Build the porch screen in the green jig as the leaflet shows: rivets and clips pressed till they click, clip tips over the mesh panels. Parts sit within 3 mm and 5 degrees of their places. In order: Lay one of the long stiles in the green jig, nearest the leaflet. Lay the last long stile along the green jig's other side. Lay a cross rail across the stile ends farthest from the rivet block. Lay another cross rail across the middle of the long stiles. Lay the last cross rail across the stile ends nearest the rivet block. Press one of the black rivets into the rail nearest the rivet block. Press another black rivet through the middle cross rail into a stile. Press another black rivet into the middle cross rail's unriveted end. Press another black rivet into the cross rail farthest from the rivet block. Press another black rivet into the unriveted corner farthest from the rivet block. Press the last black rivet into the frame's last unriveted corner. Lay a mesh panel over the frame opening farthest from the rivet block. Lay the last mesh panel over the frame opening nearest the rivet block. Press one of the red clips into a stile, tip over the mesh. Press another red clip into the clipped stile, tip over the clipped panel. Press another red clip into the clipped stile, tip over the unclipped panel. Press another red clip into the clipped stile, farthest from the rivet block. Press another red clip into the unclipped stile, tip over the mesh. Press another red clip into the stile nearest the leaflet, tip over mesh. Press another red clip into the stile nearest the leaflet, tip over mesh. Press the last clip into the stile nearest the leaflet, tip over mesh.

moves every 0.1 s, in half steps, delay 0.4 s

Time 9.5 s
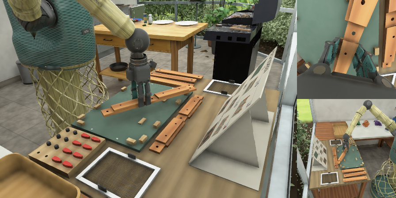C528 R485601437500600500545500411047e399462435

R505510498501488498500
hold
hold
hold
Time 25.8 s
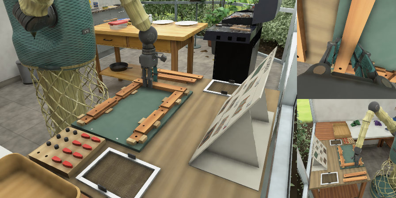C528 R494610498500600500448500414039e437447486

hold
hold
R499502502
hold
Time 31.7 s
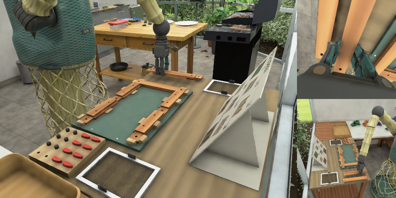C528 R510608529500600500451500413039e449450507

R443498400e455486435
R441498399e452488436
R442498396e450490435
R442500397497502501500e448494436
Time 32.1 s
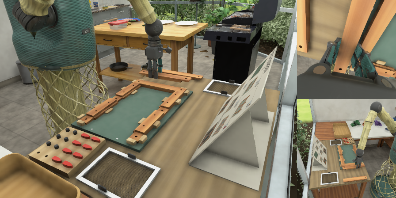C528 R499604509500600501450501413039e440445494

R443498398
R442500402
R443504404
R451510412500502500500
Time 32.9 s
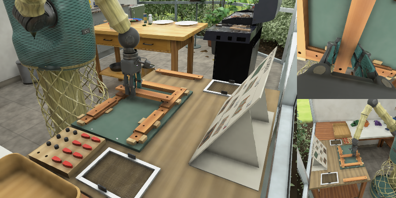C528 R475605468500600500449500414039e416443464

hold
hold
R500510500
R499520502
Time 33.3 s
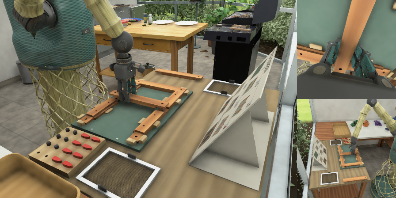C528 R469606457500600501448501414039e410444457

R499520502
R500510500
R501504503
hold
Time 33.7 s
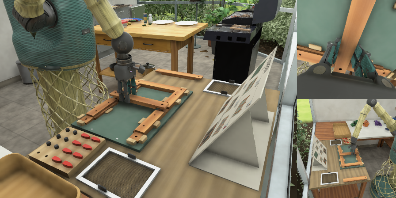C528 R469607457500600500448500414039e411445458

R502502501
R501502498
R499500497
R496500499
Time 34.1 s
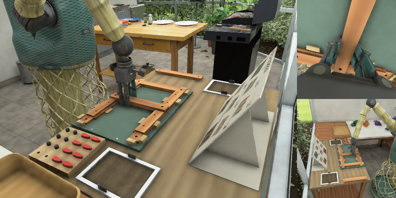C528 R469610457500600500448500414039e413446458

R496502500
R497502503
hold
R502502501
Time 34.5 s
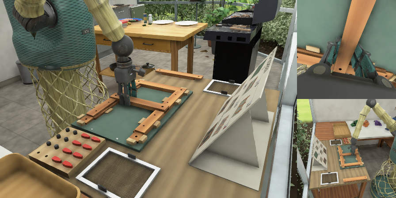C528 R469610457501600500449500414039e413446458

R502508501
R502512501
hold
R500502500
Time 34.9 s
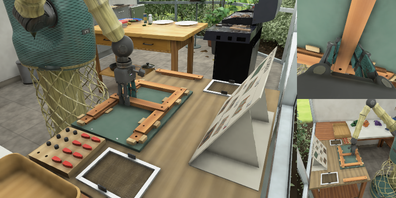C528 R469610458500600500448500414039e414446458

hold
hold
R500502500500500500512
hold
hold
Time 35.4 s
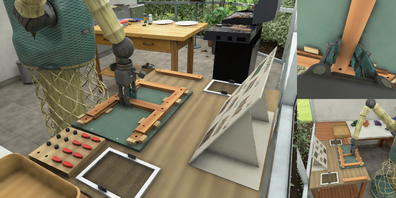C528 R469612457500600500448500414039e415447458

hold
R500488500
R500468500e475480499
R505454510e471472503
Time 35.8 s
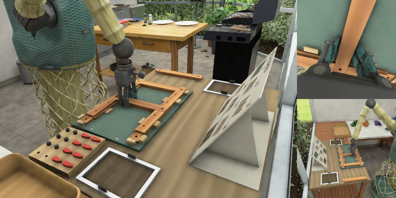C528 R469612457500600500448500414052e415448458

R514450525e481470514
R531462547e505478530
R548484575e537490547
R558498592e558498560
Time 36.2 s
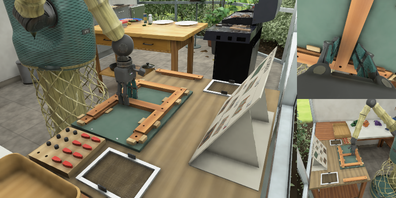C528 R469609457500600500448500414051e413446458

R564500600e565502564
R564500605e562506565
R564500605e558508566
R565500603e554510564
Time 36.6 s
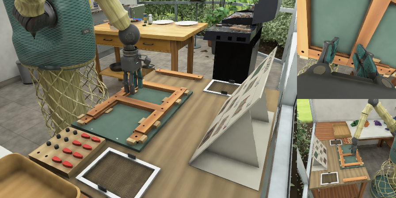C528 R475601467500600500448500414051e414441465

R565500603e552512564
R565502603e550514563
R565502603e548518564
R565500603e543518564
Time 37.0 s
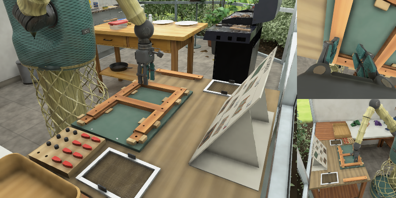C528 R491601492499600500448499414051e428442480

R565500603e542520564
R562504600e540524561
R559510594501500498500e541530559
R549510577e534528550
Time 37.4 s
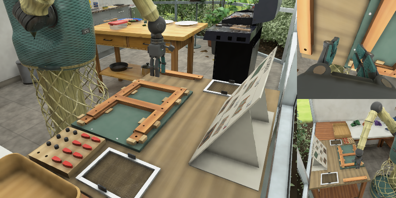C528 R506602515499600500448499414051e440445495

R533508552e522520532
R517502528e511510515
R505500509e503502503
hold
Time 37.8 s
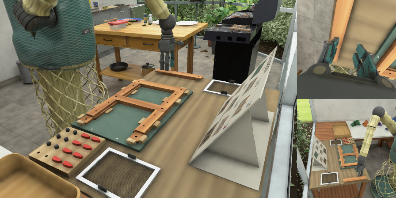C528 R520603537499600500448499414051e450451509

hold
hold
R500510500
R500522500500502500500
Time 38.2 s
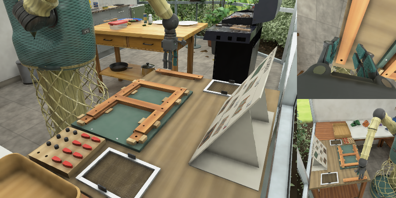C528 R523604542500600500448500414051e453453514

R500536500
R500544500
R500538500
R500526500
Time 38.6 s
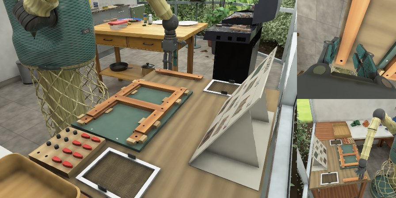C528 R523605542500600500448500415051e453454514

R500512500
hold
hold
R500498500500500500473
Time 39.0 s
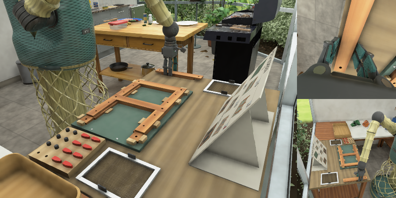C528 R523613542500600500448500415051e457459516

hold
hold
hold
hold
hold
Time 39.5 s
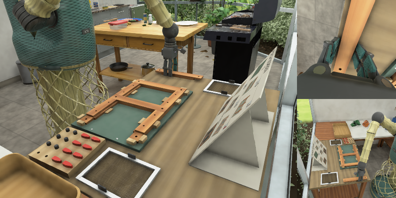C528 R523615542500600500447500415051e458460516

R500478500e491488494
R499456497e479472487
R488448482e472464478
R472458461e468464468
R458474432e463466451
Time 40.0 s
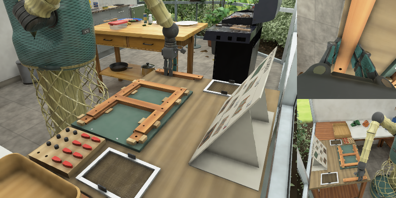C528 R523614542500600500447500415039e458460516

R444492407e462472438
R436498395e460476433
R433500396e458478432
R432498394e454480430
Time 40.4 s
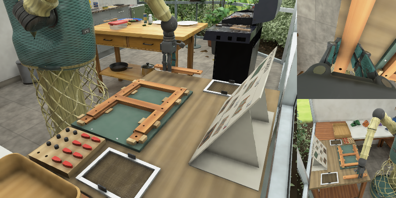C528 R520605538500600500447500415039e452453512

R432498394e453482434
R434498394e451484433
R434500394e449488433
R433498392e445490433
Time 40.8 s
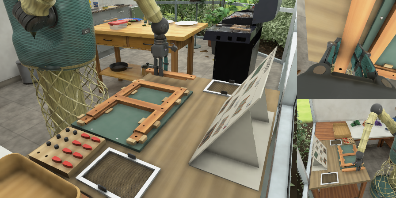C528 R509604519500600501448501415039e443447497

R433498392e442492434
R434498394e440494433
R434498394e436498434
R434498394e432500437
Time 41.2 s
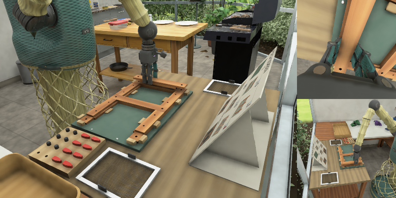C528 R494604495500600501448501415039e431444481

R434498394e430502438
R433498392e426504436
R433498392e423508439
R435498393e421510443
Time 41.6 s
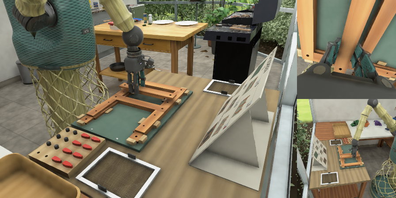C528 R477604469500600501448501415039e417443465

R436500395e420514447
R437504398e423516450
R441508406e433520456
R457508429e454516469
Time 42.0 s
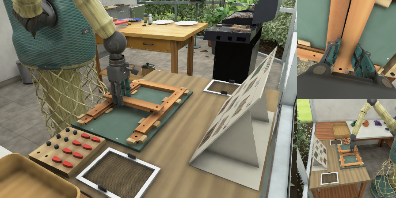C528 R463604448500600501448501415039e399444450

R475504456e472510483
R490498481e491502496
Re499498502
R501496503498498499500
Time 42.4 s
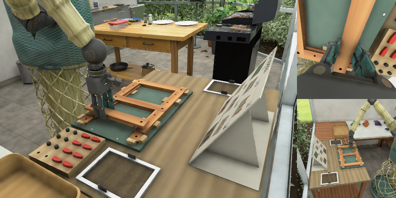C528 R447605423500600501448501415039e381449438

hold
R502502501
R502512501
R502520501
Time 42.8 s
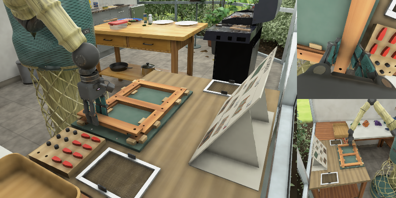C528 R444606417500600500448500415039e377450435

R500518500
R500510500
R502504501
R504500501
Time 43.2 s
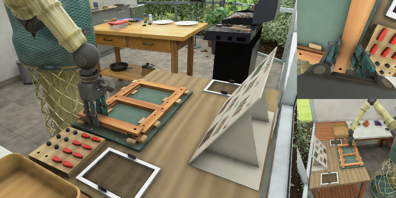C528 R444607417500600500448500414039e378451435

R501498503
R496500505
R499500504
R503500503
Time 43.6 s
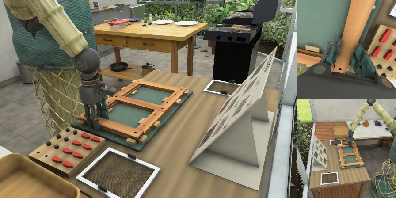C528 R444610417500600500448500414039e380452435

hold
R502504501
R500508500
R500510500
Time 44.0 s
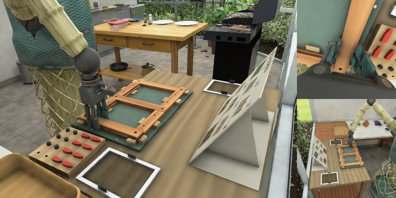C528 R444610417500600500448500414039e381452435

R500506500
hold
hold
R499500502500500500512
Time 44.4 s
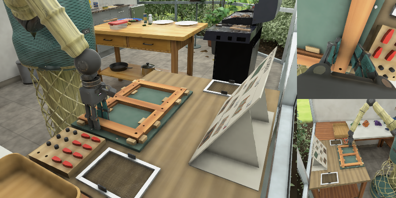C528 R444611417500600500448500415039e382453435

hold
hold
R500500500
R500490500
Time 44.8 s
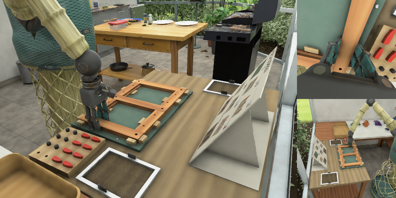C528 R444612417500600500448500415039e382453434

R500472500e480486503
R496456499e465478506
R488446493e454474508
R471454480500498500476e444480501
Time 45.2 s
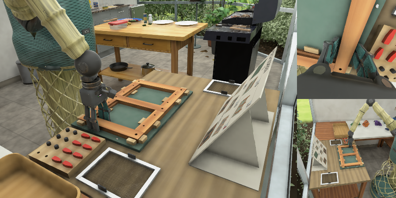C528 R444612417500600500448500415051e382453434

R454478465500496500500e438494488
R439500452500494500500e437508479
R438510450e442514479
R445510459499496502500e453514484
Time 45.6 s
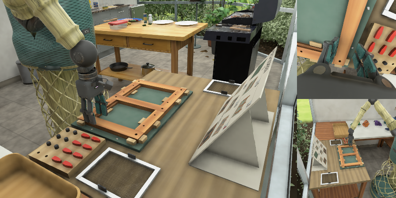C528 R443604416500600500448500414051e375449436

R463506475
R482502486
hold
R500498500
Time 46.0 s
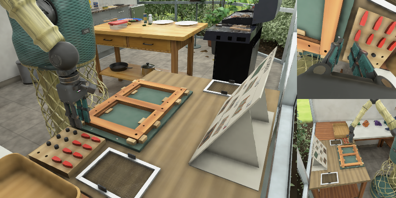C528 R429602405501600500451501413027e361450432

hold
hold
hold
hold
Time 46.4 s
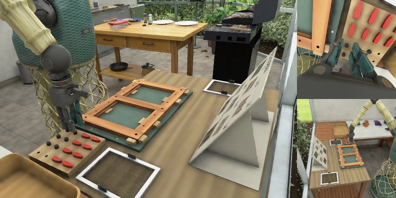C528 R425603403500600500452500412027e357451431

hold
R501498503
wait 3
R500512500
R500524500
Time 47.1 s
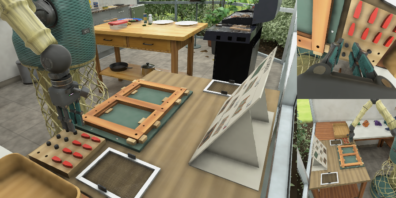C528 R425603403500600500452500412027e357451431

R500530500
R500526500
R500516500
hold
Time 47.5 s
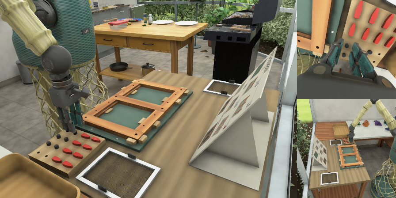C528 R425605403500600500452500412027e358451431

hold
R501498503501500498472
hold
R499500502
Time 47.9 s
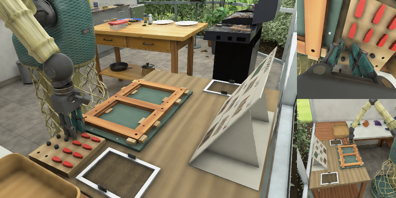C528 R425609402500600500452500412027e361454429

hold
hold
hold
R500476500
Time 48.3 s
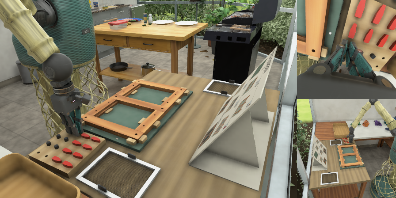C528 R426609403501600500452500412008e360454429

R499456502e473478513
R501448509e474476516
R502456516e484474519
R506474539499502502500e506474522
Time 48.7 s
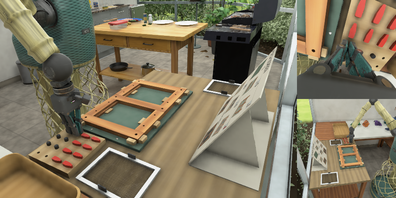C528 R425609403501600500452500412007e360454429

R511494565499504502500
R514504583500504500500
R515508588500504500500
R511506571500504500500
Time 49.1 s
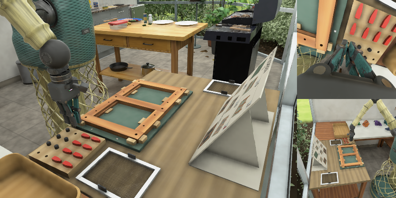C528 R426599405501600500452500412007e355449432

R507502543502504501500e519490512
R502500518503502499500
R499500504
hold
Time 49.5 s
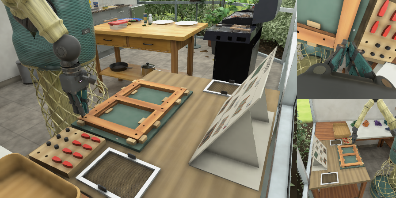C528 R428600421500600499450499414007e366441440

hold
R501500503
hold
R500504500
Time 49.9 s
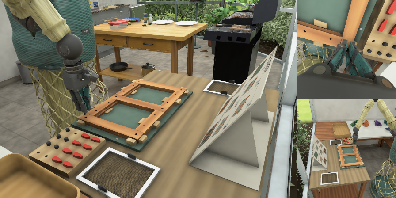C528 R429600426500600500448500414007e368440441

R500512500
R499516502
R499514502
R500514500
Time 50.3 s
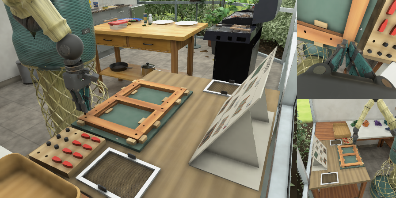C528 R429600426500600500448500414007e369440441

R500518500
R502520501
R502522501
R499520502
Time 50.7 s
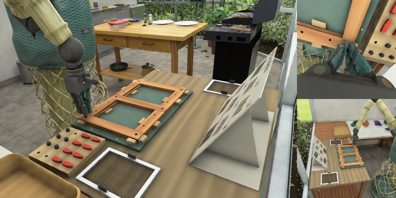C528 R429604426500600500448500414007e371442441

R499520502
R500522500
hold
hold
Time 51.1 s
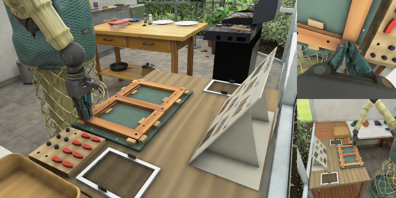C528 R429607426500600500448500414007e375444440

R499512502
R499504502500500500521
R499502502
hold
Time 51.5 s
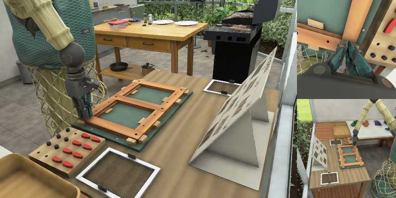C528 R429607426500600499448500414007e375444440

hold
R500492500
R501476498e470492499
R496460494e452486501
